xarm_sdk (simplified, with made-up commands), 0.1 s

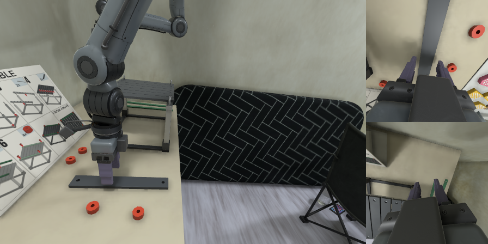R 373 -312 302, 20 -10 -98, -1 -100 10, 36. L 380 286 44, -1 0 -100, 36 93 0, 54. Base. Camera 393 688 381, -44 -80 -40, -89 44 12
right.set_servo_cartesian([372.5, -312.2, 301.9, 174.3, -11.3, 0.7])
right.set_gripper_position(328)
left.set_servo_cartesian([379.9, 286.3, 44.1, 180.0, -0.3, 158.8])
left.set_gripper_position(489)
base.move(0.0, 0.0, 0.0)

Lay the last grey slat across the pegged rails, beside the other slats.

right.set_servo_cartesian([372.4, -312.4, 302.0, 174.4, -11.3, 0.7])
left.set_servo_cartesian([377.2, 287.6, 25.6, 179.9, -0.2, 158.8])
